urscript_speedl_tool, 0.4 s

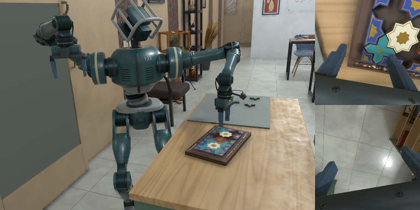R -382 231 1127, 0 100 0, 99 0 11, 110. L 300 520 1226, 0 100 -2, -57 -1 -82, 69. Base. Camera 1384, -2 32 95, 100 5 0

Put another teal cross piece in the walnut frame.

speedl(in_tool([0.000, 0.000, 0.000, 0.00, 0.00, 0.00]), a=5) # right
rq_move(0) # right
speedl(in_tool([0.001, -0.219, -0.035, 0.02, 0.01, -0.14]), a=5) # left
rq_move(83) # left
set_base([0.000, 0.000, 0.000])
